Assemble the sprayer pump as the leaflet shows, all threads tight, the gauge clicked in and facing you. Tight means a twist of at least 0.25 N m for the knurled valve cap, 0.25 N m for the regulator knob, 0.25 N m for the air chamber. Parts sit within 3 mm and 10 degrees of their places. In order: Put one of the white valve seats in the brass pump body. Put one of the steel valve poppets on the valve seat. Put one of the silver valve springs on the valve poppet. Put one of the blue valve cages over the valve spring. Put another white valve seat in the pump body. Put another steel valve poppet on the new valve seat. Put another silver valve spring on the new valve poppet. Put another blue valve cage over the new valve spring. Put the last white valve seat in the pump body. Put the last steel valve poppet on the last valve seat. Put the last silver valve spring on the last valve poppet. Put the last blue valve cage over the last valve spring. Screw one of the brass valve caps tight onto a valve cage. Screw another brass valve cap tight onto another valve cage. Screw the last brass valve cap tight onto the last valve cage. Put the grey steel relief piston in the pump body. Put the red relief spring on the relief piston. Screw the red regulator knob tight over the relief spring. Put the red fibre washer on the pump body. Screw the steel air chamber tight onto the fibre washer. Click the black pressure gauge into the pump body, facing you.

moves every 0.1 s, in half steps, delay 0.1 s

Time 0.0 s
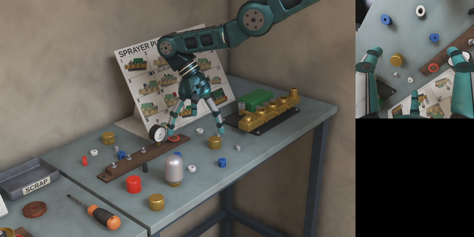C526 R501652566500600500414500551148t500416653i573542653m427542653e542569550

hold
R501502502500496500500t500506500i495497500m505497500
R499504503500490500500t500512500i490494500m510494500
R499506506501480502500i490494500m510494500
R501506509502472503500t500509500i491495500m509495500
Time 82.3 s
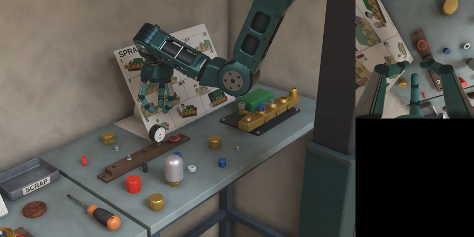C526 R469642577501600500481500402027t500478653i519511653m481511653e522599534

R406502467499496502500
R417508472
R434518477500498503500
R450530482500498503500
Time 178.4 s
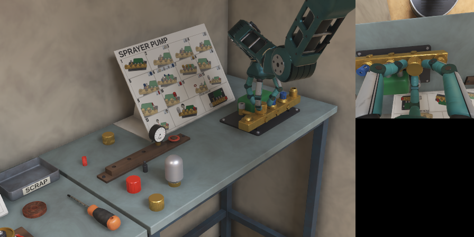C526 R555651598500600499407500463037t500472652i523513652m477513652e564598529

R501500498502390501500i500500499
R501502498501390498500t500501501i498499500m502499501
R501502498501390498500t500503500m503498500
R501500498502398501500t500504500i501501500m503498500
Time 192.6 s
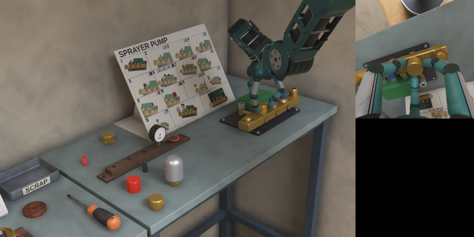C526 R556651598500600500400500507046t500468652i527516652m473516652e561593537

R500490500500490500500
R500486500500484500500
R498482499500482500500
R493480497500484500500t500498500i502501500m498501500
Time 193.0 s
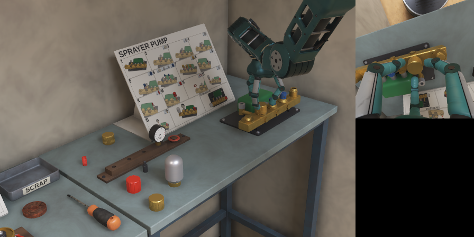C526 R556648598500600500400500498048t500468653i528516652m472516652e561594535

R483478492500486500500
R463480483500484500500
R439486471500480500500
R418492462500476500500
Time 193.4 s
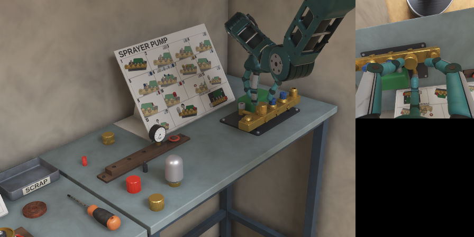C526 R550644595500600500401500486051t500466653i529517652m471517652e559595532

R409496457500472500500
R406498454500470500500
R407500453499470502500
R411500448499470502500
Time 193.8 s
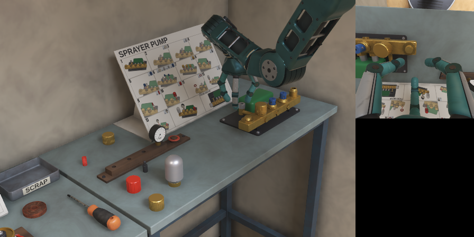C526 R529643585500600501406501465052t500466653i530517652m470517652e551595526

R416500442500470500500
R422500434500470500500
R428500426499470502500
R433500420499468502500
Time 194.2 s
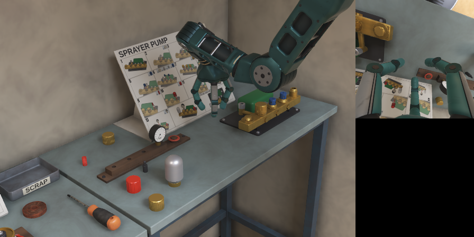C526 R511643572501600501417501444052t500466653i530517652m470517652e546596519

R435500419499468502500
R435500419499470502500
R436502417499470502500
R437502416500470500500
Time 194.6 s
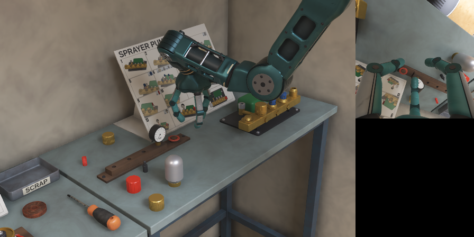C526 R497643554500600500432500426052t500466653i530517652m470517652e542597510

R441500414500470500500
R445498412499470502500
R453500408497468500500
R463500406497468500500
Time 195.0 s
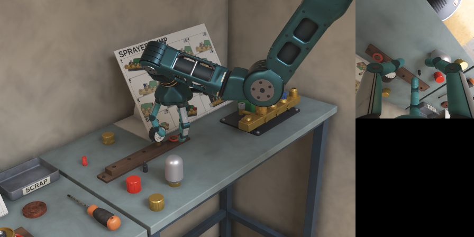C526 R484643535500600501451501413052t500466653i530517652m470517652e538596502

R471500402499470502500
R477500401499470502500
R480500401500470500500
R483506409500474500500
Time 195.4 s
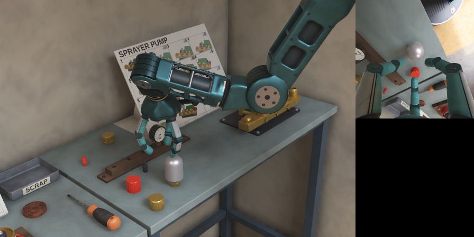C526 R478643513500600500473500404052t500466653i530517652m470517652e538597493

R486512422499478502500
R488522439497482500500
R492534455498486499500
R494540472499490502500
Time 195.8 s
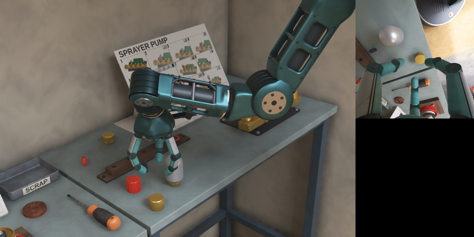C526 R475647497500600501489501401052t500466653i530517652m470517652e538597487

R497538485
R499528494
R500512500500500500500
hold
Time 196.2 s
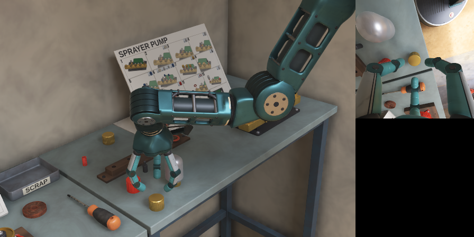C526 R474654494500600500492500400052t500466653i530517652m470517652e538597487

R500498500
hold
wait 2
R499502502
hold
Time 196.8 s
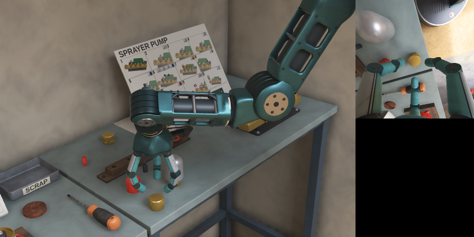C526 R474654494500600500492500400052t500466653i530517652m470517652e538597487

hold
hold
R500518500
R502536501
R502544501
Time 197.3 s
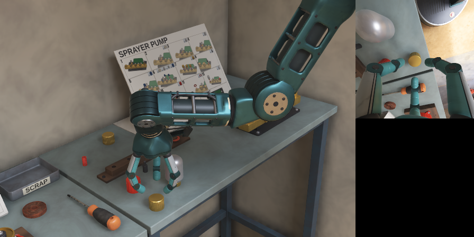C526 R474657495500600500492500400052t500466653i530517652m470517652e538597487

R500544500t500504500i498499500m502499500
R500532500t500506500i496498500m504498500
R500518500
Rt500506500i496498500m504498500
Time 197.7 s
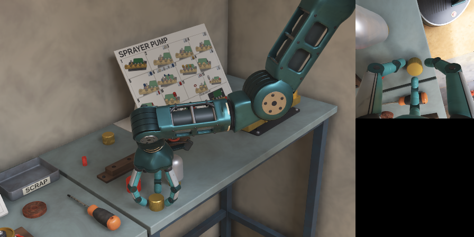C526 R474665495500600500492500400046t500470653i527516652m473516652e537596487

Rt500506500i496498500m504498500
Rt500506500i496498500m504498500
Rt500501499i496498500m504498500
Ri496498500m504498500
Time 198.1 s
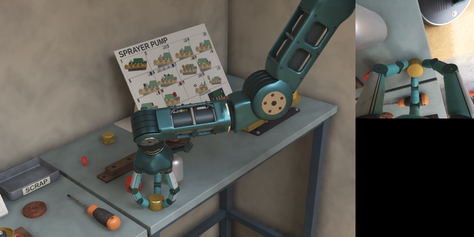C526 R474666495500600500492500400036t500476653i523514652m476514653e537596487

Rt500505498i496498498m504498498
Rt500511496i490494495m510494495
Rt500516495i484491492m517490492
R500500500t500515494i482490491m518490491
hold
R500498500
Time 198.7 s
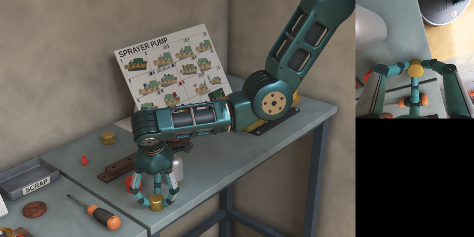C526 R474666495500600500492500400032t500478652i522513652m478513652e537596487

R500486500
R500468500m517491492
R500440500
R500420500
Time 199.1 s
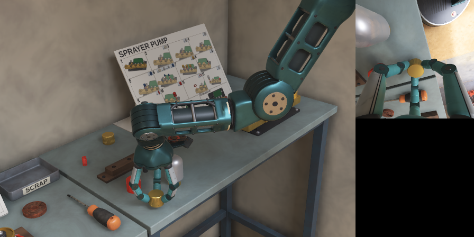C526 R474659495500600500492500400032t500478652i522513652m478513652e538597487

R502416501
R506424505
R510436513498496499500
R515448520500494497500i482491492m518491492
